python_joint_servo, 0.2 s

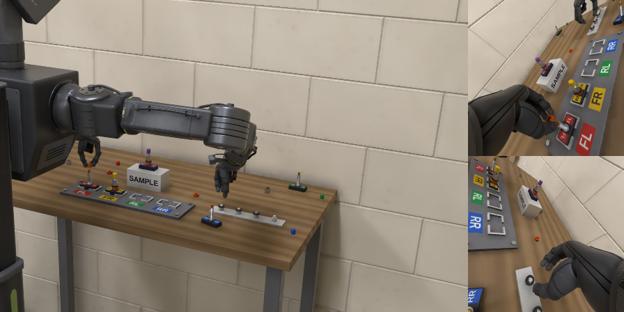R joints 100 85 -122 104 107 -35 -35, 456 -382 924, 0 0 -100, 77 64 0, 30, tips 13 18 105, 20 61 105, 5 61 105, -8 34 55, -18 33 50. L joints 95 35 -116 133 38 -62 86, 402 32 953, 0 0 -100, -87 50 0, 10, tips 13 -27 105, 20 -49 105, 5 -50 106, -9 -36 47, -18 -35 43. Torso joints 760. Base. Camera -1048 -973 1567, 89 33 -31, 37 -93 5
right.servo_j([1.747, 1.484, -2.138, 1.808, 1.869, -0.605, -0.612])
right.gripper.move(0.030)
right.move_thumb(0.013, 0.018, 0.105)
right.move_index(0.020, 0.061, 0.105)
right.move_middle(0.005, 0.061, 0.105)
right.move_ring(-0.008, 0.034, 0.055)
right.move_little(-0.018, 0.033, 0.050)
left.servo_j([1.667, 0.617, -2.019, 2.324, 0.660, -1.084, 1.493])
left.gripper.move(0.010)
left.move_thumb(0.013, -0.027, 0.105)
left.move_index(0.020, -0.049, 0.105)
left.move_middle(0.005, -0.050, 0.106)
left.move_ring(-0.009, -0.036, 0.047)
left.move_little(-0.018, -0.035, 0.043)
torso.move(0.760)
base.move(0.000, 0.000, 0.000)

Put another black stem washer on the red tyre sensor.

right.servo_j([1.708, 1.462, -2.153, 1.788, 1.890, -0.553, -0.641])
right.gripper.move(0.031)
right.move_thumb(0.013, 0.017, 0.105)
right.move_index(0.020, 0.060, 0.105)
right.move_middle(0.005, 0.060, 0.105)
right.move_ring(-0.009, 0.034, 0.056)
right.move_little(-0.018, 0.033, 0.049)
left.servo_j([1.646, 0.616, -2.027, 2.317, 0.634, -1.082, 1.498])
left.gripper.move(0.000)
left.move_thumb(0.012, -0.036, 0.102)
left.move_index(0.020, -0.045, 0.104)
left.move_middle(0.005, -0.044, 0.103)
left.move_ring(-0.009, -0.035, 0.048)
left.move_little(-0.018, -0.034, 0.043)
